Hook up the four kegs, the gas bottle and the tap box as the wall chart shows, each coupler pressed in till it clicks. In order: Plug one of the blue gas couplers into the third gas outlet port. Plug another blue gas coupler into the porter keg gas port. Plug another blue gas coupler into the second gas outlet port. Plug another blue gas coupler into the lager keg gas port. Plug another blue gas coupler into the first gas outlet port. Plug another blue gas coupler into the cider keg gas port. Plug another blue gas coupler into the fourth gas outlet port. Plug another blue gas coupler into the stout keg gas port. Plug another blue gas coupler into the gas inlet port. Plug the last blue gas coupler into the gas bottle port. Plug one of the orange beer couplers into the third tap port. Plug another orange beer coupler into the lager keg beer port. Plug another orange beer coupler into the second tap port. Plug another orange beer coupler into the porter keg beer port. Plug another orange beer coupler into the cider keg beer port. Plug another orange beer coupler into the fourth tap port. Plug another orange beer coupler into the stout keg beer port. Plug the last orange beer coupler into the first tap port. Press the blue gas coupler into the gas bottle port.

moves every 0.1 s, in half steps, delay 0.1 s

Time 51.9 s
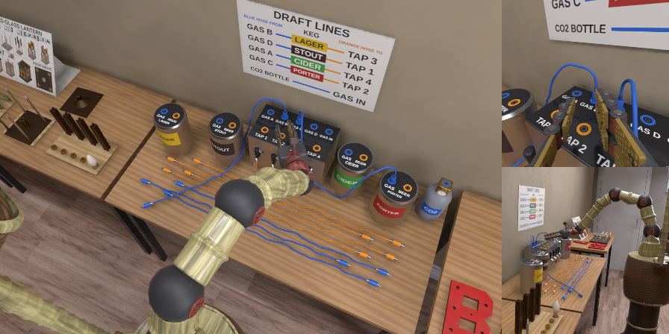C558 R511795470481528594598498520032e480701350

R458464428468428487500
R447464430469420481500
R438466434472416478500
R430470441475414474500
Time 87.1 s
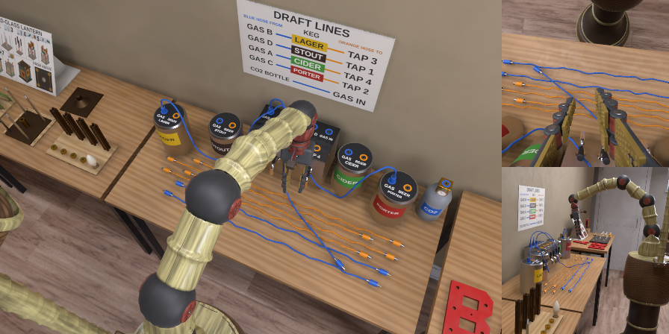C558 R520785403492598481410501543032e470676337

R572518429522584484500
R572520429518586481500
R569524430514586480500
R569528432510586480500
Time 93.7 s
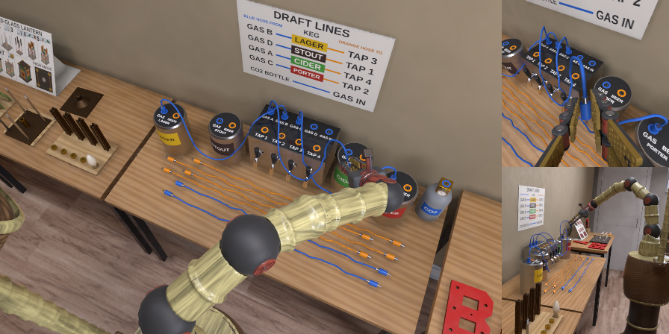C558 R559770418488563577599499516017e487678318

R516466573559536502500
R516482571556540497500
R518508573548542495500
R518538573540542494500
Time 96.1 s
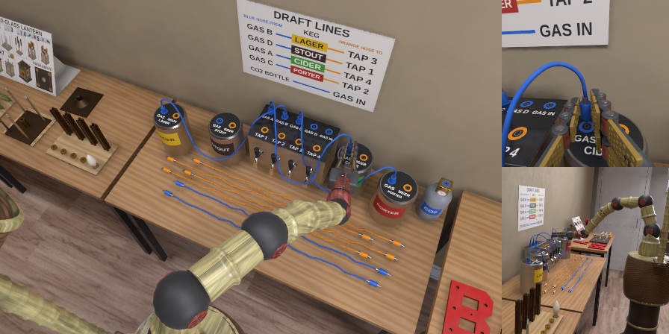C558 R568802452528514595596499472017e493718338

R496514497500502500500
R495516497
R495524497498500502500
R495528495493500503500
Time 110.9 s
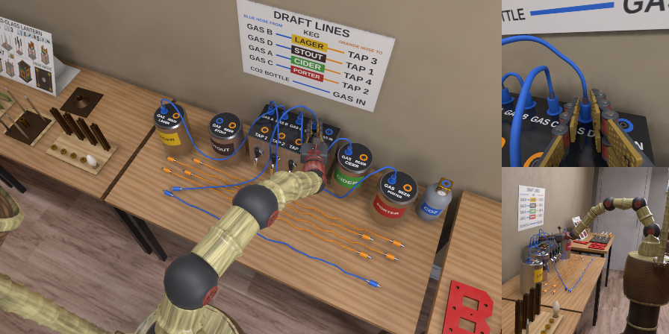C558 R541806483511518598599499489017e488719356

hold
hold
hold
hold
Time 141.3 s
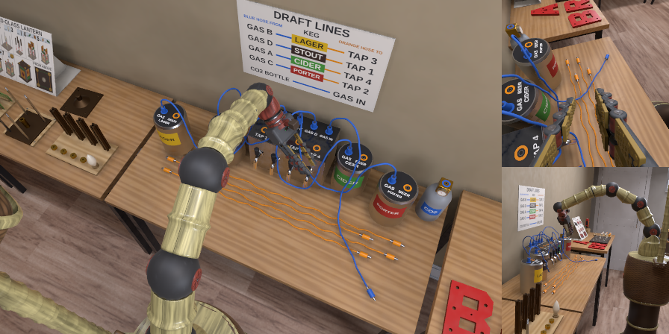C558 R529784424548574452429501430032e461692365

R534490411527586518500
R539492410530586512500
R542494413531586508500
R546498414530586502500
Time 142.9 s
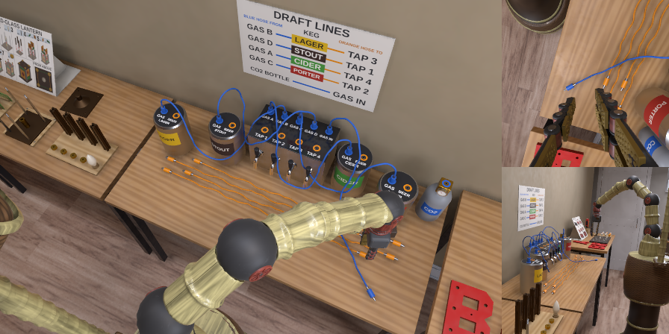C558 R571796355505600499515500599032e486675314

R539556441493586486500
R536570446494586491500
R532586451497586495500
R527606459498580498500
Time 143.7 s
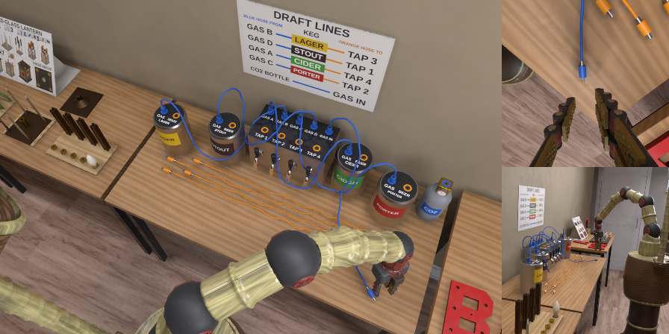C558 R584835337505599486593501537032e506695316

R496564499
R498530502
R496510501
hold
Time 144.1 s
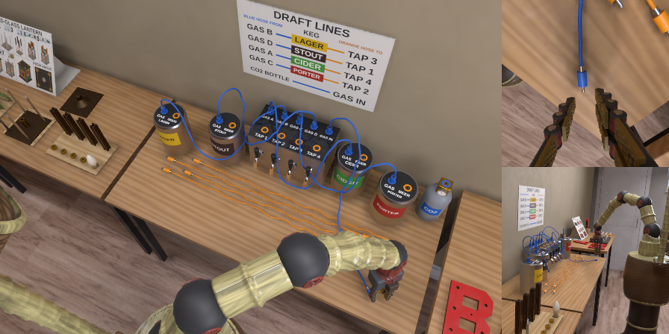C558 R584847337505599486593500537032e512703319

hold
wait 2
R496496501
R494494501
hold
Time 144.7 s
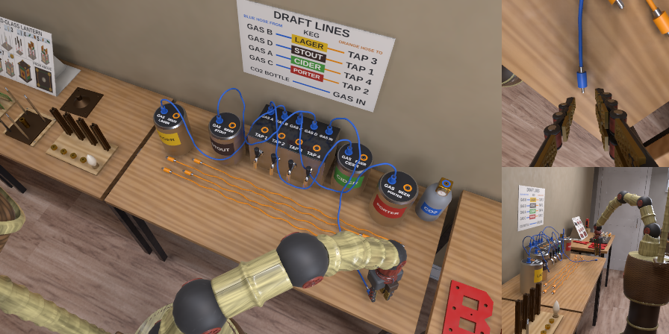C558 R584847337506599486593500538032e511703319

hold
hold
R489512512500498500500
R483528525
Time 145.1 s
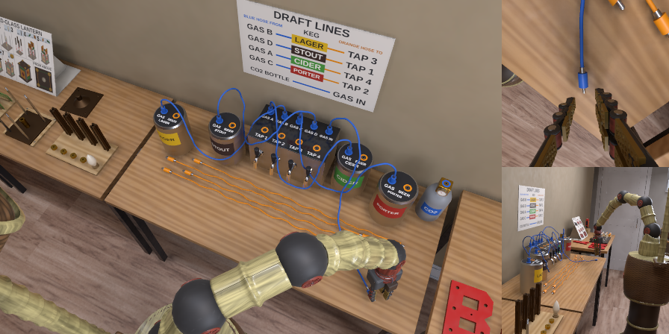C558 R583847337506599486593500538032e511704319

R479538532500498500500
R484534529
R487530522
R491522514
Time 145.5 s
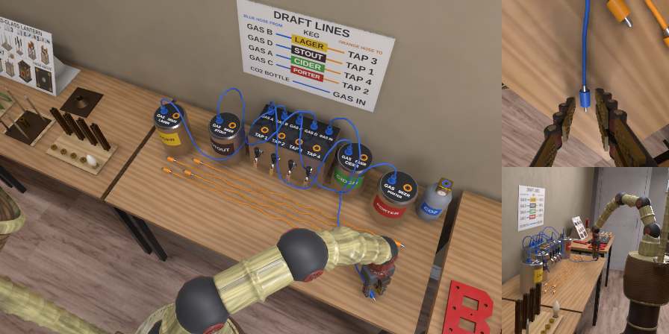C558 R580854343506599486592500539032e512708323

R494512507
R495508503
hold
hold
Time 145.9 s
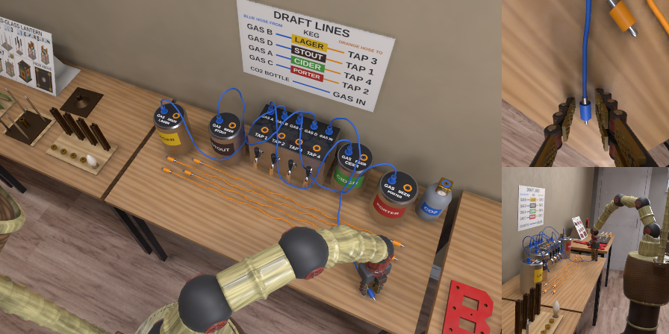C558 R579858345506599486592500539032e513710325

R496500499500498502468
hold
R496500499500500500500
hold
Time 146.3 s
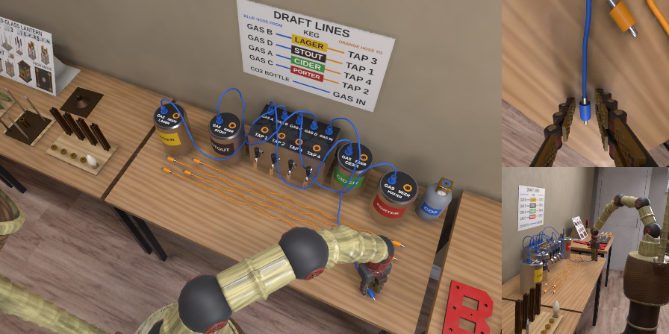C558 R579858345506599486592500539032e513710325

hold
R494500499
hold
hold
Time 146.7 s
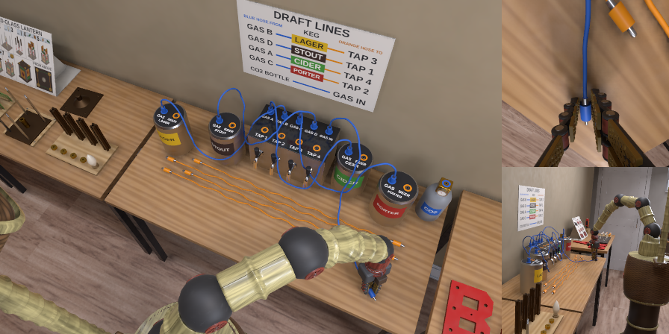C558 R579858346506599486592500539017e513710325

hold
hold
R496468499
R500432502
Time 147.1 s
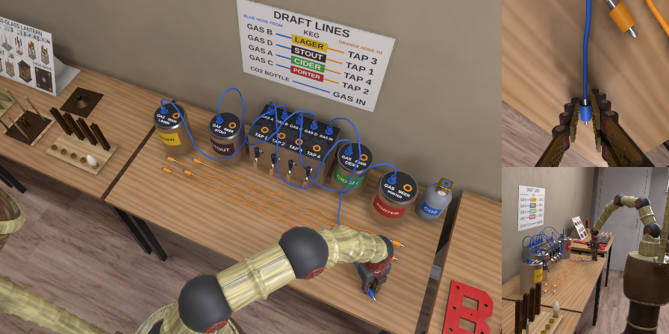C558 R579858346506599486592500539017e513710325

R513390509502500500500
R520372512504500503500
R531364521509500506500
R539364528517502508500
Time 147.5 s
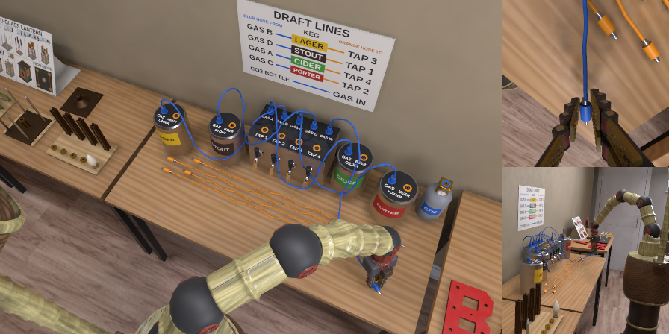C558 R582836348505599488592500539017e507697321

R548366534524506511500
R553368539530510512500
R556372546536514513500
R559376551540516512500
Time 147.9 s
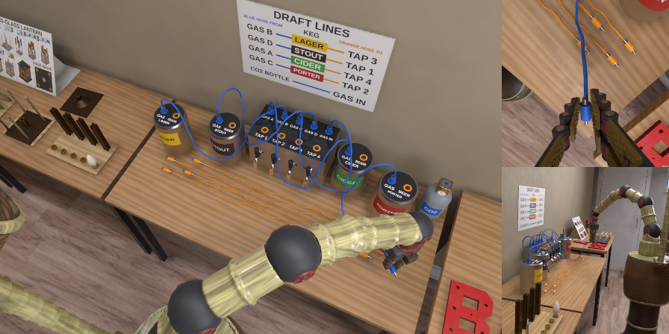C558 R591812354499600503593500536017e507691317

R564380556546518514500
R567384563554522513500
R570392567559526510500
R570400567562528508500
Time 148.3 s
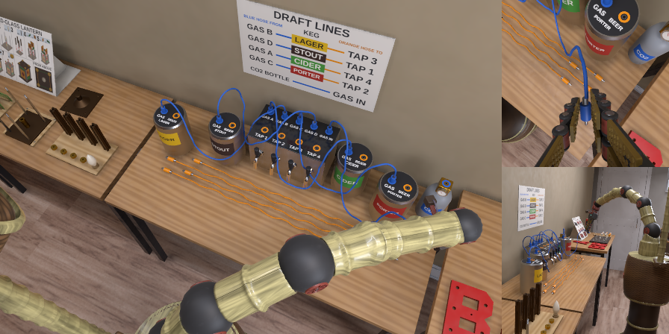C558 R604788367492594534597500523017e514693312

R566410569564528505500
R564420568565530501500
R562434568566530499500
R558444567564532495500
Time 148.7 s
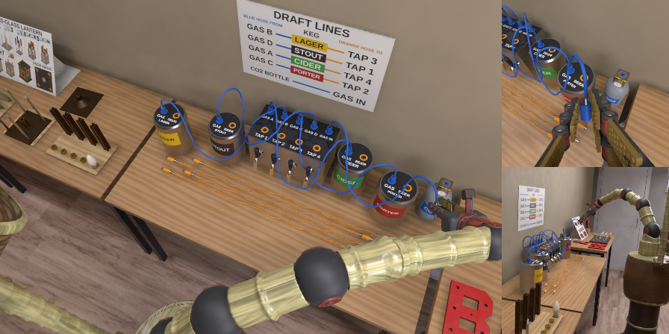C558 R621768383501566575600499500017e521699307

R558460567563534492500
R556472567559536490500
R557502571552538486500
R555536570542540486500
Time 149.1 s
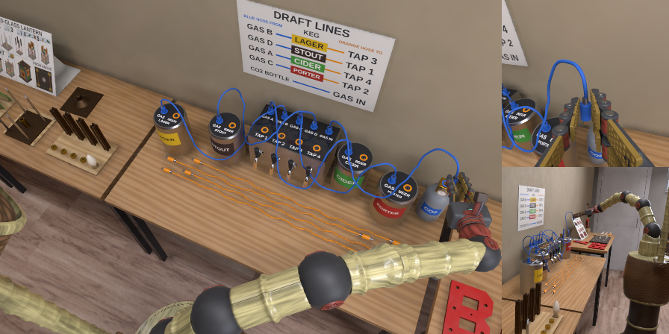C558 R631762396519534592598499480017e521703309

R542584555526530491500
R525616536511516496500
R511622517
R503606505500504500500
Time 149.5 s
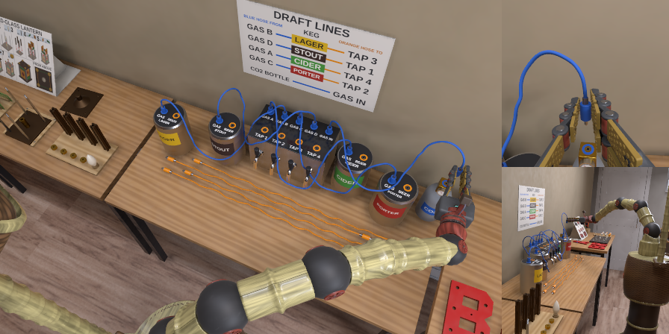C558 R641781409539514591592498461017e527723317

R500574508
R502544521
R508518532
R512506533
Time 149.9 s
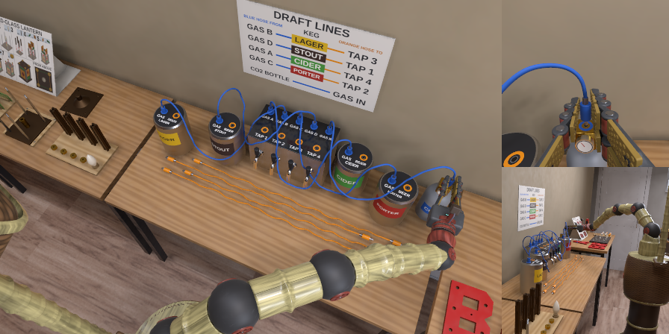C558 R642794411540514591592498460017e529731319

R506498520
Re505526505
hold
R496494497
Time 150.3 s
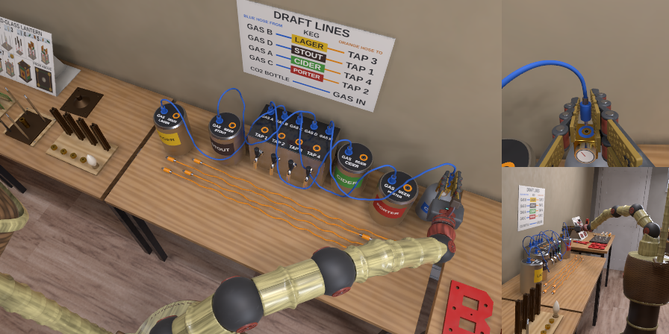C558 R644796416540514591592498460017e530735322

hold
hold
hold
hold
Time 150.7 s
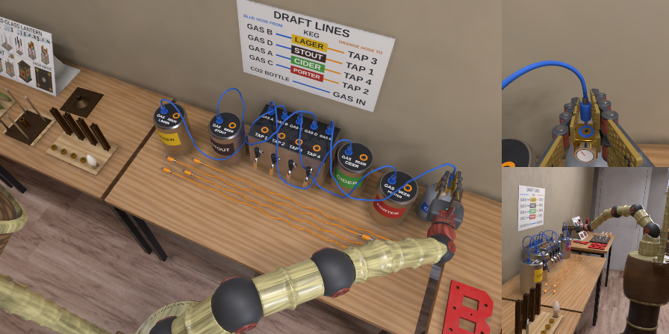C558 R644796416540514591592498460017e530735322

R495502495502500498500
R495510493
R497514493
R496512497
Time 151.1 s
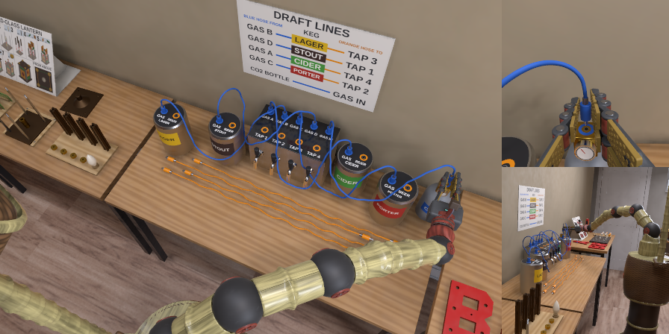C558 R644797416540513591592498460017e530736322

R496512499
R494514499
R495520497498500502500
R495526493497502504500
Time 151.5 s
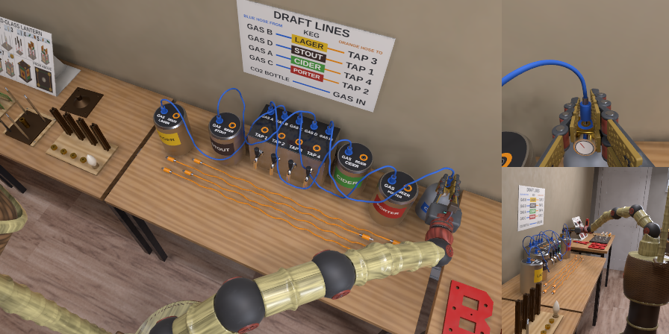C558 R644800416540512591592498460017e531739322

R493534493495502503500
R491538492
R493538494495500505500
R493534494
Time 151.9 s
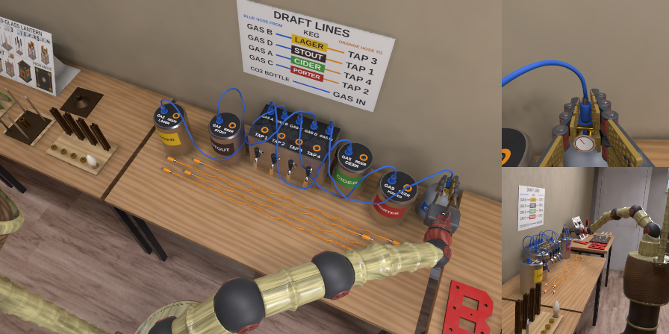C558 R644802416541511591591497459017e531741322

R495520497495500505500
R496508497498500502500
R496504497
hold
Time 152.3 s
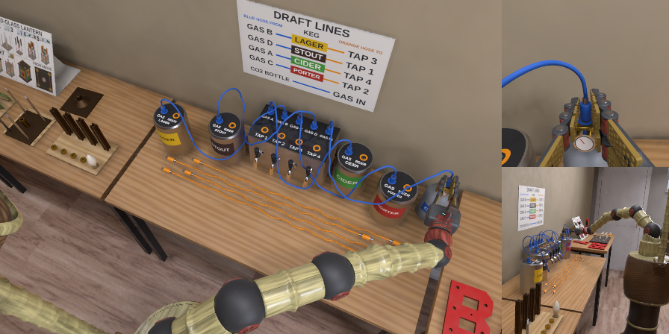C558 R644802416540511591592498460017e531741322

hold
R496508497498502502500
R495512497496502501500
R495524495495502503500
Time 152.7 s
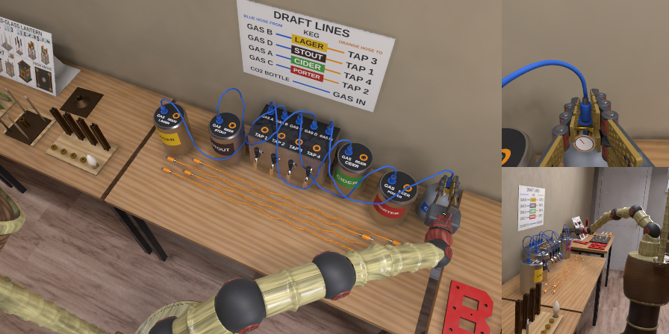C558 R644802416540512591592499460017e531741322

R493534494
R493536494
R495532495
R496520497
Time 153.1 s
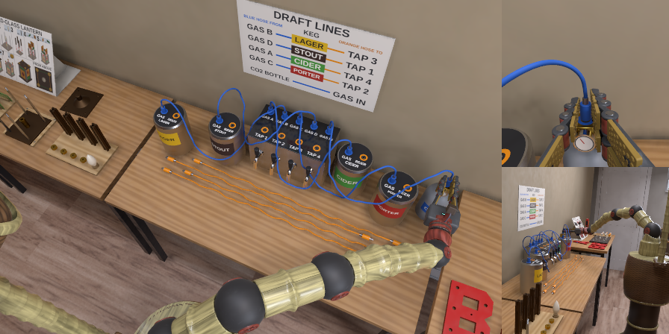C558 R644802416540511591591498459017e531742322

R496506497495500503500
R496500497498500502500
hold
hold
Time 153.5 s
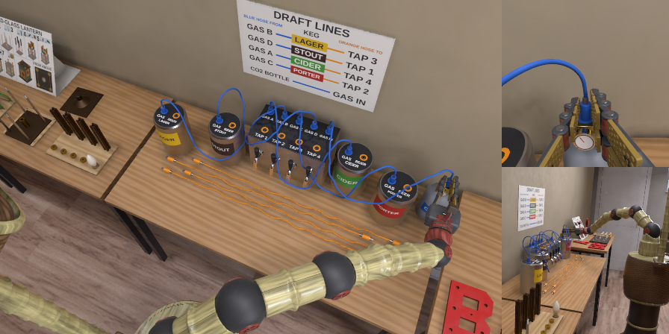C558 R645803416540513591592499460017e531741322

R496498497498500500511
hold
hold
hold
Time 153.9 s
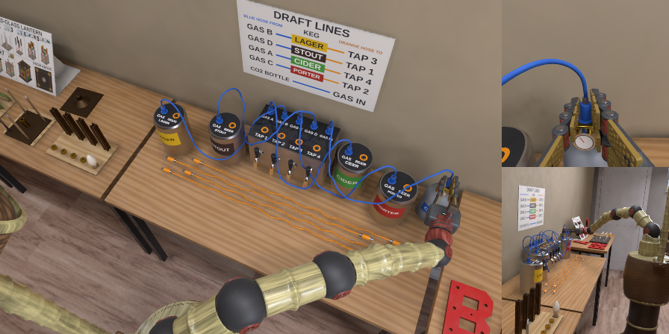C558 R645803416540513591592499460017e531741322

hold
hold
hold
hold
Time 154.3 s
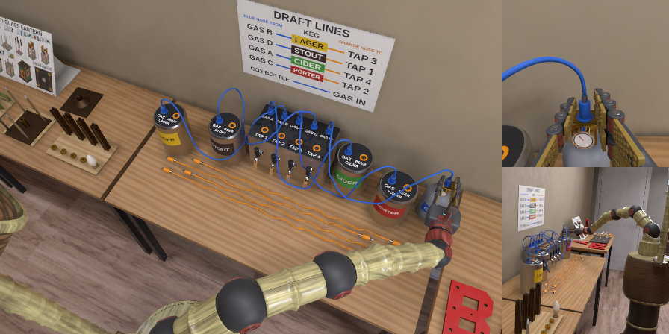C558 R645803416540513591592499460028e531740322

hold
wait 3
R495494497
hold
hold
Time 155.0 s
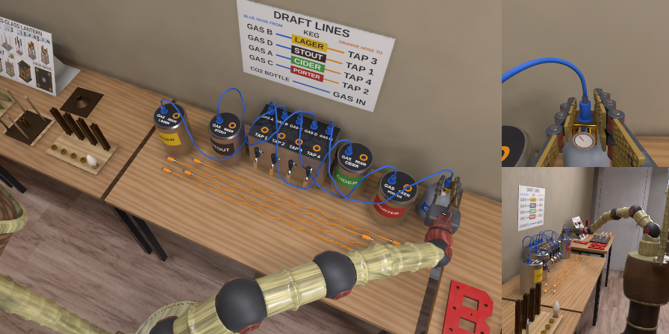C558 R644803416540513591592499460028e531740322

hold
R483488472500500498504
R471478441500500500500
R457460412495498503500
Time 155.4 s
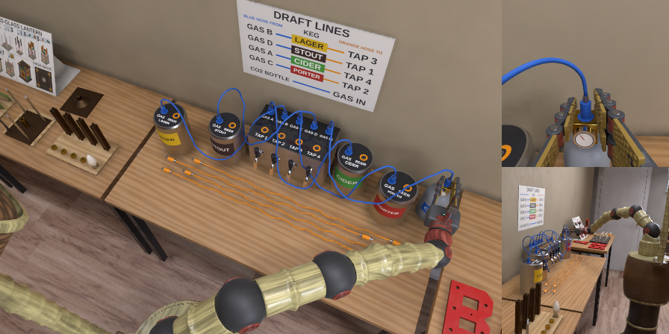C558 R644803414540513591592498460028e530738321

R449448398487494505500
R442438392474486509500
R436438395463476513500
R434438405452466515500
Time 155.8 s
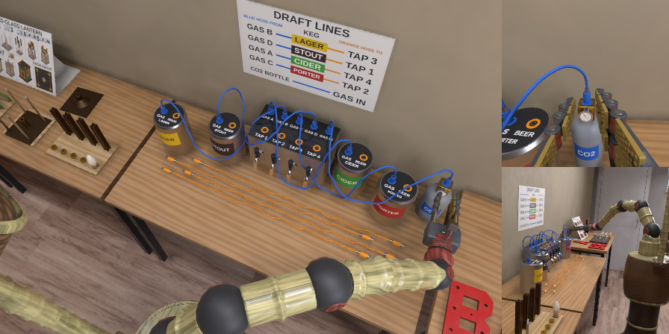C558 R634794394536523590593498463032e524718310

R430446414444460515500
R431456427440458512500
R431468437439458508500
R431478449438456502500
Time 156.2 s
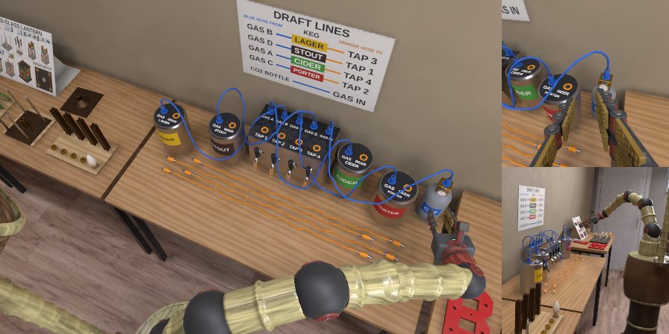C558 R620783375511557582599498488032e519699302

R432486455439454498500
R430496463442454494500
R431504470445454491500
R432514474446454485500
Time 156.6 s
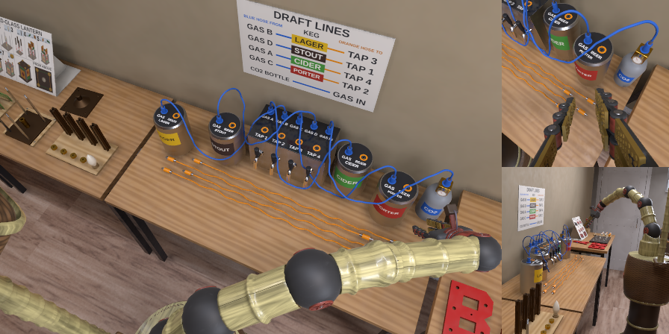C558 R606781366491585551598498520032e514691307

R431524478449454481500
R432538484452452476500
R433554486454450474500
R437578489461446472500
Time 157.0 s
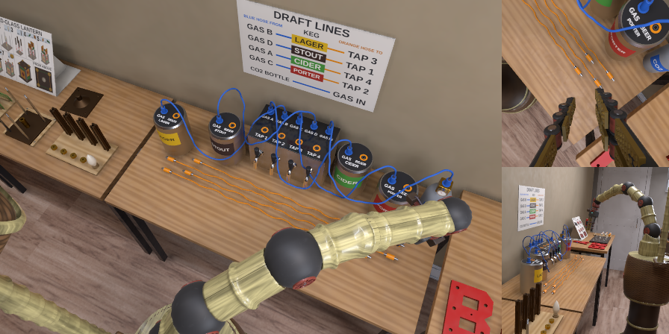C558 R591788361495599511583498555032e502683316

R444600493469446473500
R454618497480450480500
R467628503488458487500
R481636514495466495500
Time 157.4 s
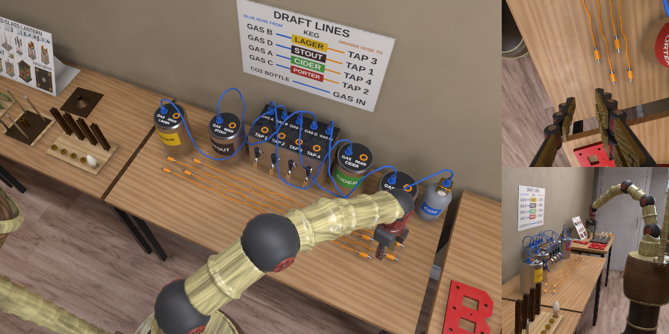C558 R581807360510599493561499579032e496684321

R495634525498474498500
R508620540
R516600552
R518572553502498498500
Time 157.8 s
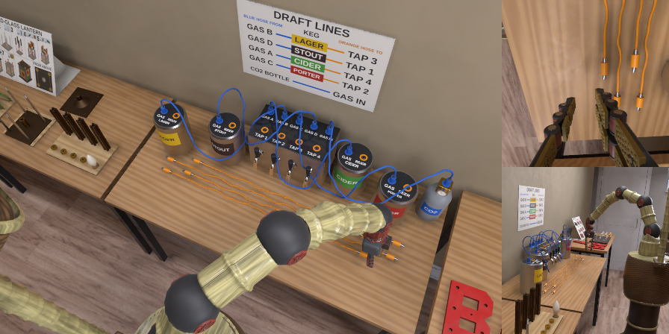C558 R581835365513599493545501589032e504697329

R515544546
R511516527502500498500
hold
hold
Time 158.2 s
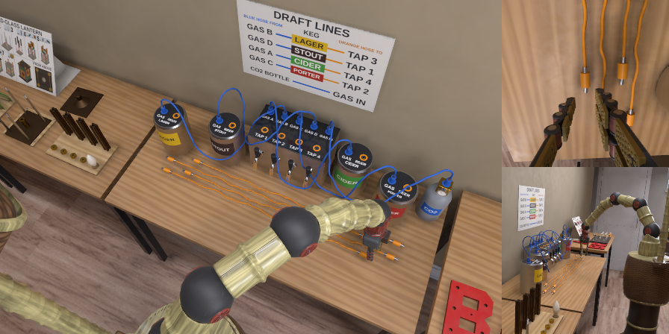C558 R584846374513599493545501589032e509708336

hold
hold
R498498502
R498498502
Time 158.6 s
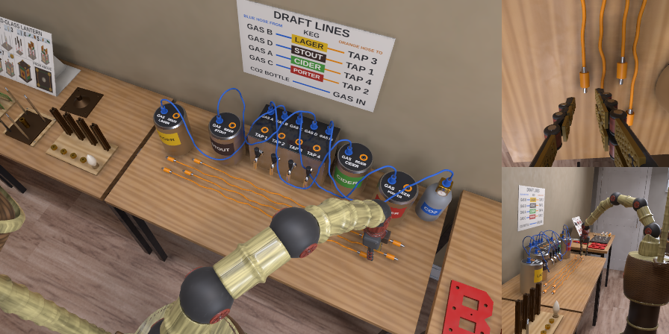C558 R584846374513599493545500589032e509708336

R500498502
hold
hold
R496496499
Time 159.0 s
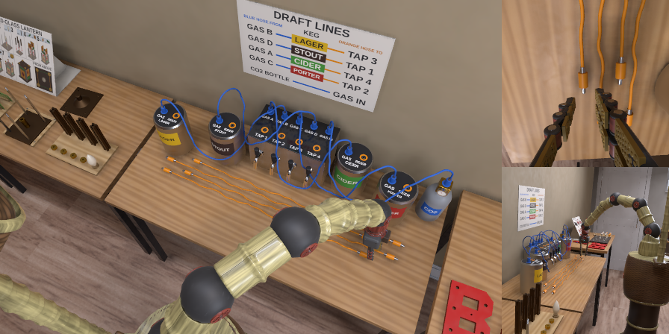C558 R585847375513599493545500589032e509709336

hold
R489504502
R476518507
R465530511
R465534513500502498500
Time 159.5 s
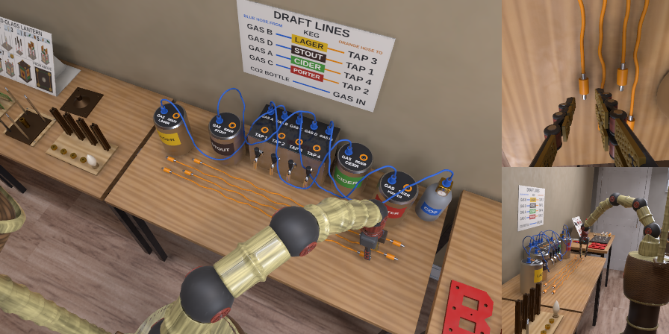C558 R582850376513599493545500589032e509709337

R471530512
R476526507
R485516505500500500500
R493508503
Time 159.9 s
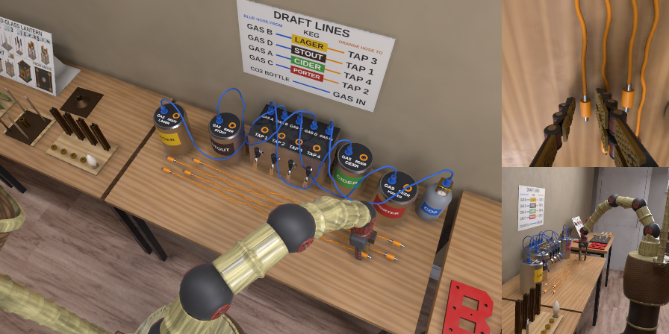C558 R576857378514599493546500589032e508712340

R496502501
hold
R496498497
hold
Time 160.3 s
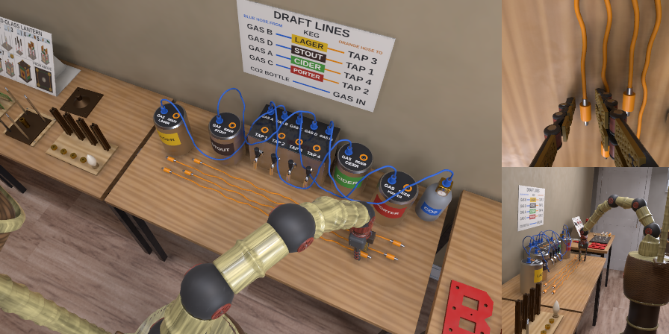C558 R576858378514599493546500589032e508713340

R498498498500500500468
hold
hold
hold
hold
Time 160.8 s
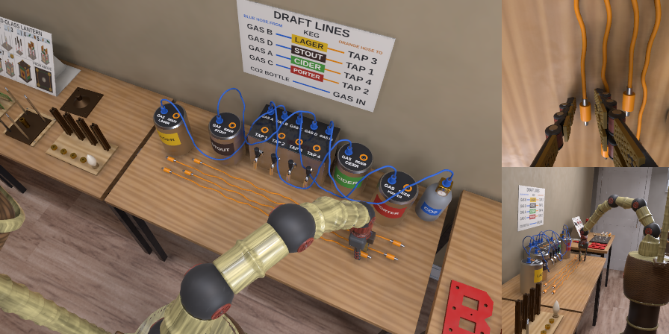C558 R576858378514599494546499589026e508713340

hold
hold
hold
hold
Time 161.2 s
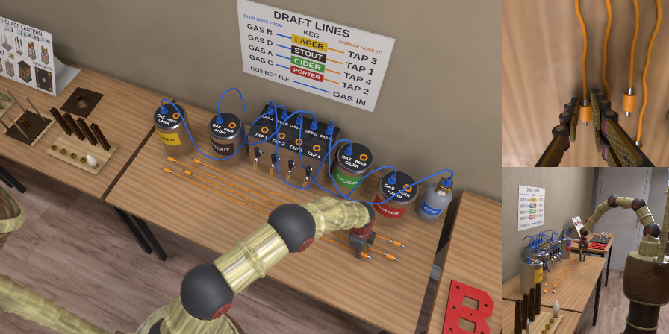C558 R576858378514599493546500589017e508713340

hold
hold
hold
R496494497
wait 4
R497466495
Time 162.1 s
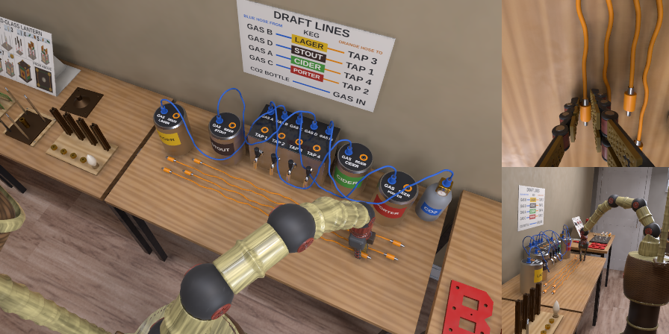C558 R576858378514599493546500589017e508713340

R492434488
R483402474
R471390461500500502500
R462378457502506509500
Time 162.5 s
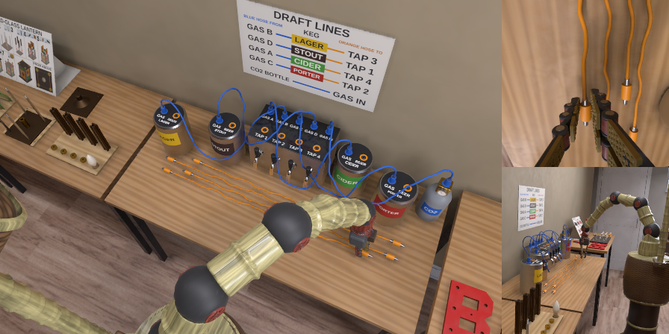C558 R574847375514599494546499589017e503704336

R453376460507512518500
R450374475514520529500
R451372492525528540500
R453376509532534543500
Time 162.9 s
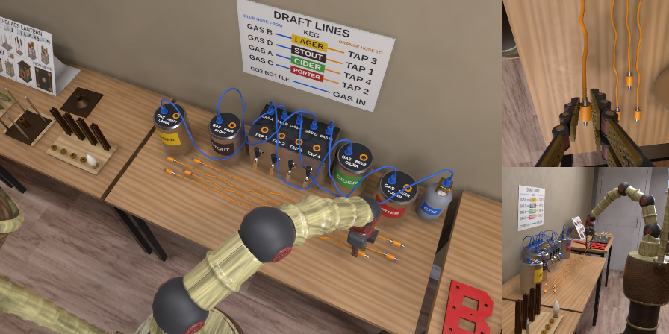C558 R565821368504600499553499585017e494686325

R455382521536536544500
R455390532538534543500
R457396540541534539500
R457404550544536535500
